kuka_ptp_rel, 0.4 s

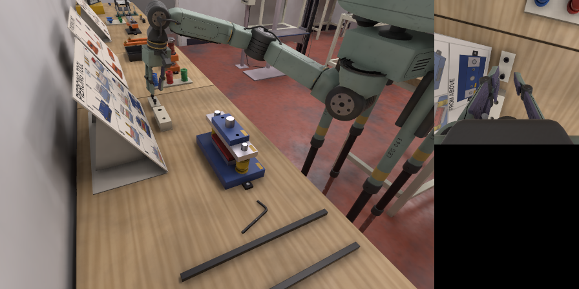R joints 73 102 -79 66 -89 96 -110, 735 -423 83, 14 -12 -98, -96 -24 -11, 29. Torso joints 584. Base. Camera 870 406 477, -33 -69 -64, -91 41 3

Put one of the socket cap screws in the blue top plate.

PTP_REL {A1 -12.49, A2 0.57, A3 -3.81, A4 -26.83, A5 0.24, A6 6.39, A7 -15.80}
